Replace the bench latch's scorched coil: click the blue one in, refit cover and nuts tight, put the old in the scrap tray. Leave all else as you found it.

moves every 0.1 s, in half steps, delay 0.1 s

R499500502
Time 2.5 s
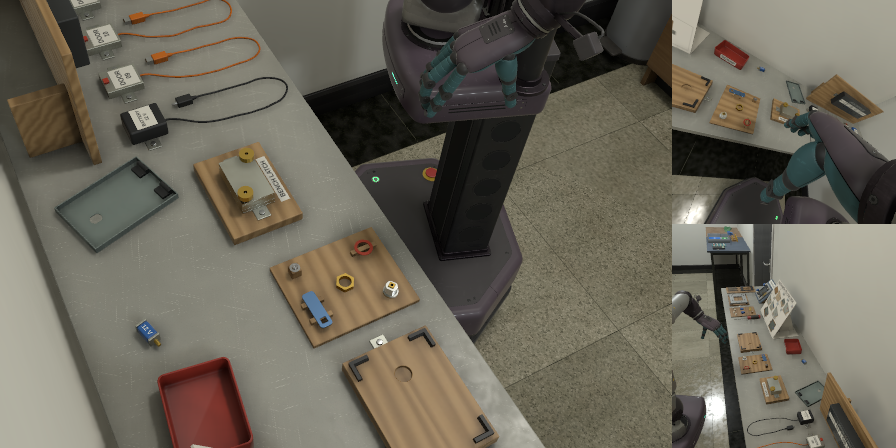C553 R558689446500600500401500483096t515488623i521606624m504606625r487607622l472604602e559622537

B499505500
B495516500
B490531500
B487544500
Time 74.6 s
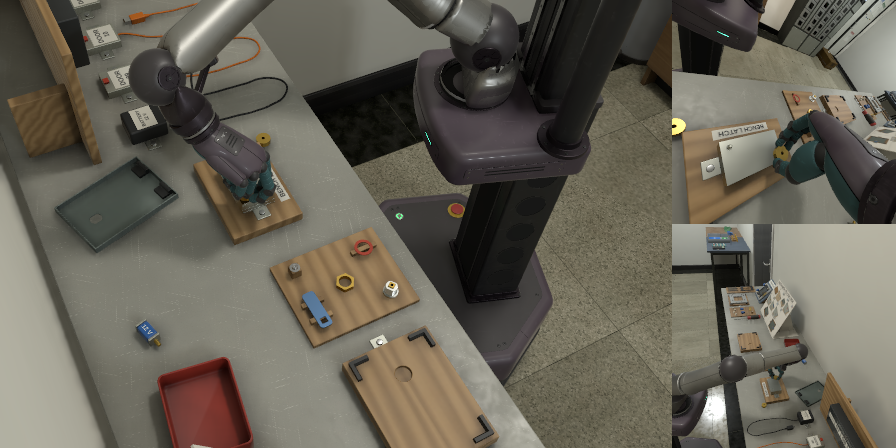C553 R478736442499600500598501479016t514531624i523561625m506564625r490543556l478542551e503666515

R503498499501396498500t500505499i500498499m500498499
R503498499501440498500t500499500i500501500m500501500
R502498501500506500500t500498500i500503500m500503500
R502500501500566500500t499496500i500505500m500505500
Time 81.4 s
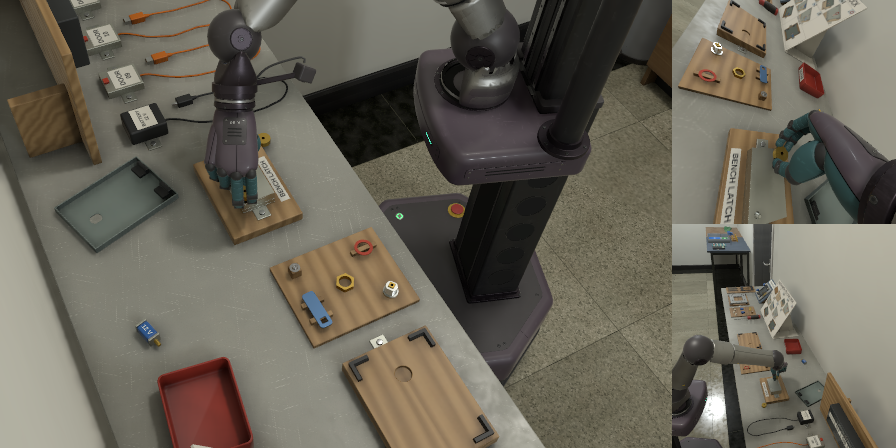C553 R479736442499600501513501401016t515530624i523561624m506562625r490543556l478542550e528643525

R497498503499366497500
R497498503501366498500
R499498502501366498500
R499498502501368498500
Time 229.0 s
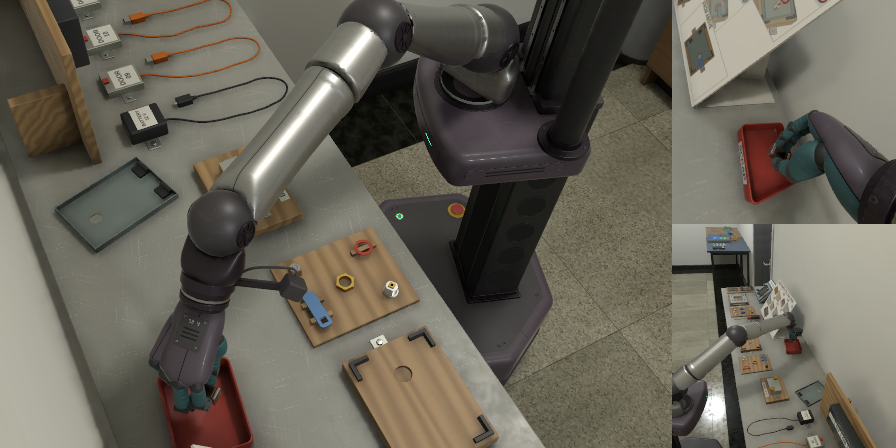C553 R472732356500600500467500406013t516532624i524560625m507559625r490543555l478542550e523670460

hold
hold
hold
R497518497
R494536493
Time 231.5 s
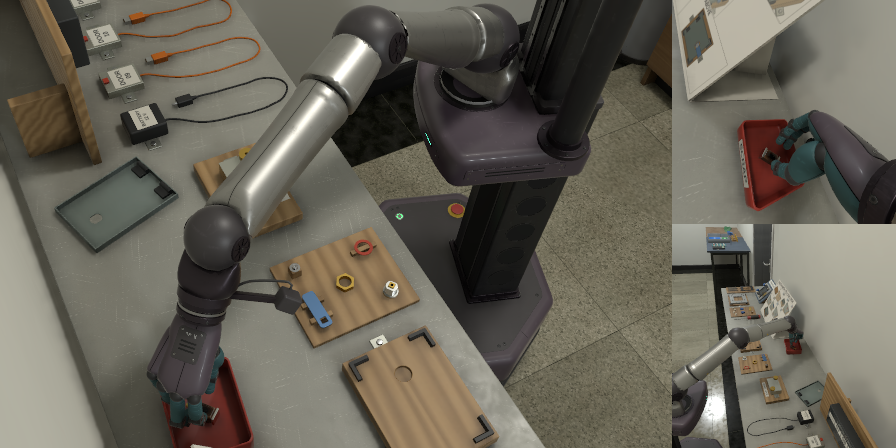C553 R471736355500600500468500405024t516527625i524567626m507567626r490541564l478540558e522673458

R544418562
R559444581r500499501
R561470586500502500500
R556486576
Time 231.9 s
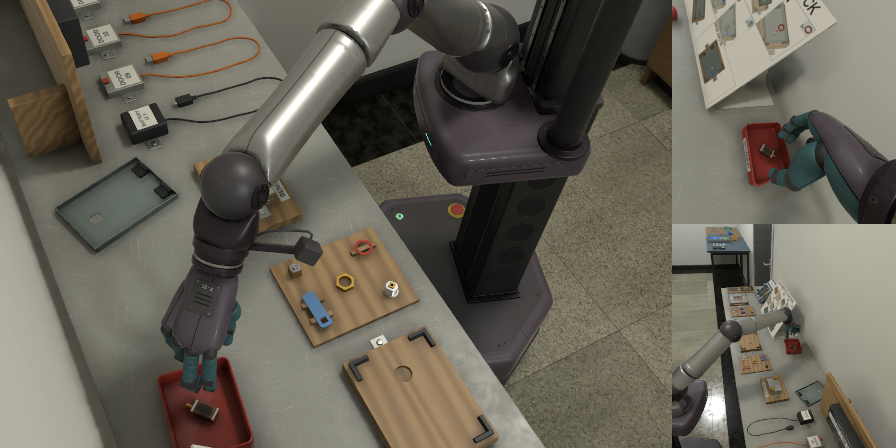C553 R477721364500600500468500405049t514515625i524579626m506579626r490541566l479540559e527658468

R541494555
R526498534
R514500518
hold
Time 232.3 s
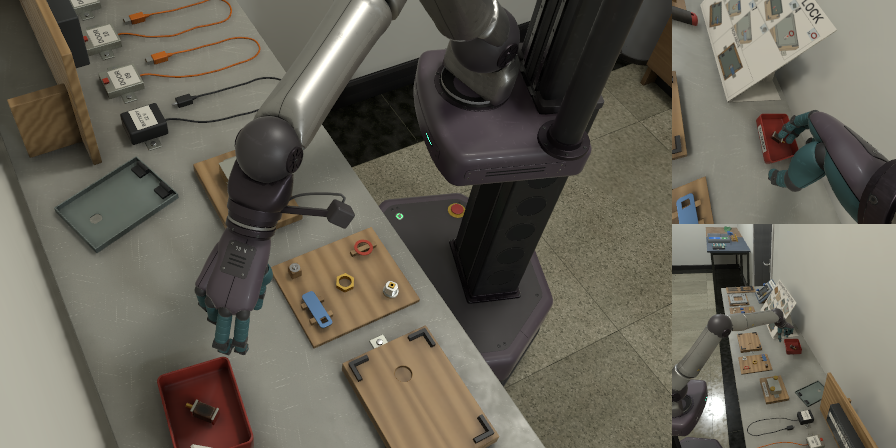C553 R485720374500600500467500406050t515514625i524579626m506580626r490540566l479540559e532648478

hold
Rl500499500
hold
hold
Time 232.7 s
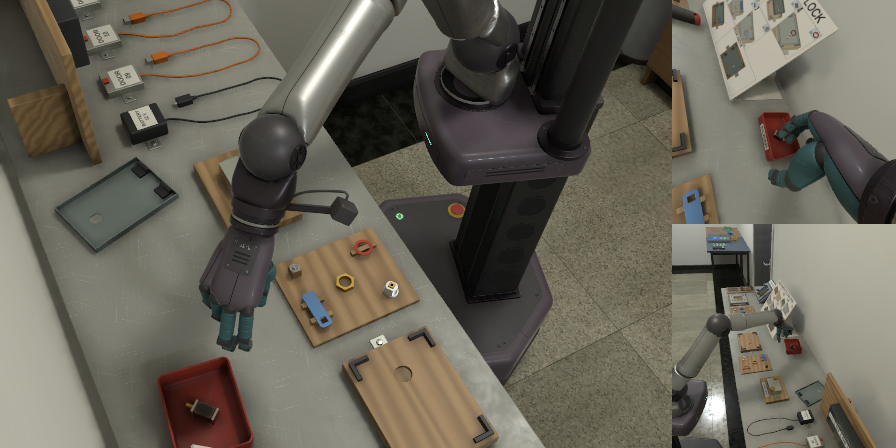C553 R486720375500600500467500406050t515514625i524579626m506580626r490540566l479539559e533647478

hold
hold
hold
hold
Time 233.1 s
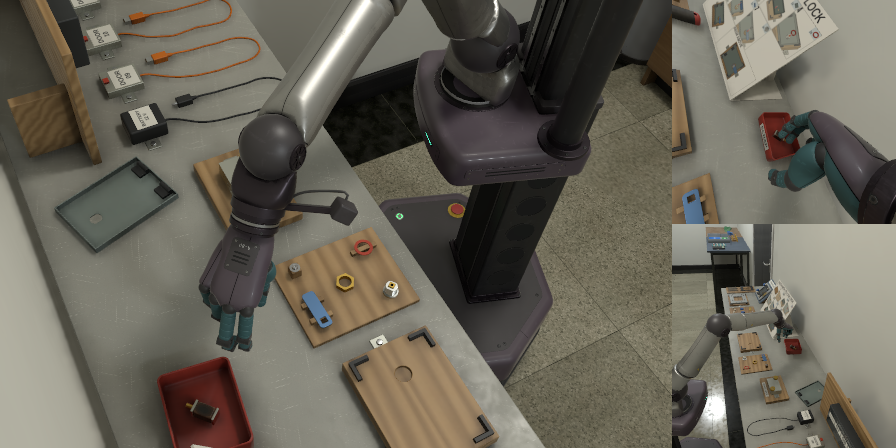C553 R486720375500600500467500406050t515514625i524579626m506580626r490540566l479539559e533647478

hold
hold
hold
hold
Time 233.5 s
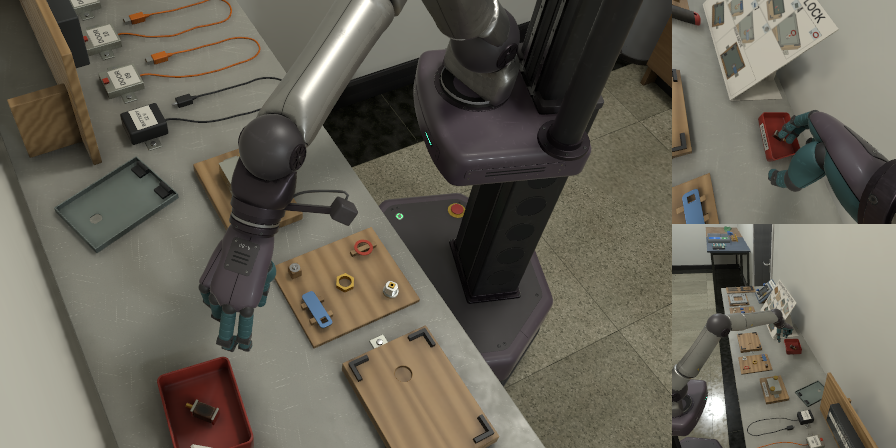C553 R486720375500600500467500406050t515514625i524579626m506580626r490540566l479539559e533647478

done
